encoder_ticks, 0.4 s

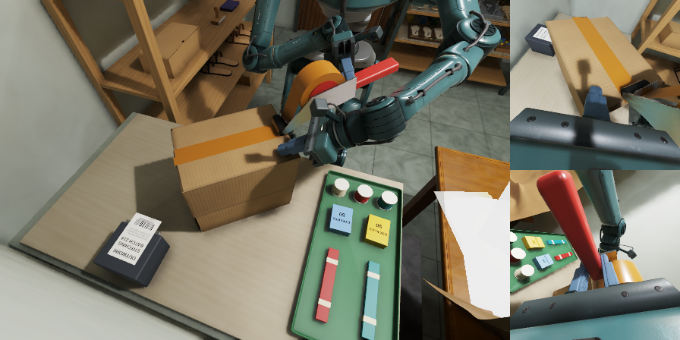R joints 30 6 -62 121 -31 -70 -24, 455 78 321, 93 35 -10, 19 -24 95, 23. L joints 80 13 -83 45 126 -60 -68, 630 -21 246, 7 -78 -62, -100 -9 -1, 0. Torso joints 470. Base. Camera 1000 55 682, -54 -22 -81, -36 93 -1
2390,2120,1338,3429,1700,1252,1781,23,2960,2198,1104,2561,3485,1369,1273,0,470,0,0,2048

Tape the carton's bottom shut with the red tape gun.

2381,2084,1322,3421,1685,1230,1786,0,2955,2187,1094,2544,3477,1365,1272,0,469,0,0,2048
